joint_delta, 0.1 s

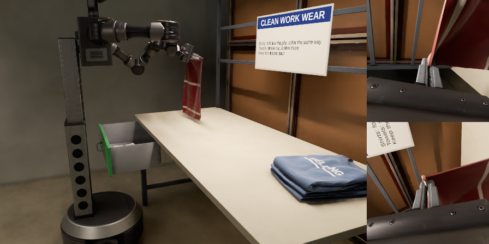R joints 90 27 -94 106 -48 -65 49, 694 -112 1273, 93 10 -36, -36 -4 -93, 5. L joints 48 17 -32 113 -38 -85 -17, 676 146 1306, 93 -2 -36, -36 0 -93, 3. Torso joints 945. Base. Camera 4 -1963 1340, 29 93 -24, 95 -30 -1

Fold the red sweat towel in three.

R498497486485514518497495 L491497501485504506492502 T498 B500500500
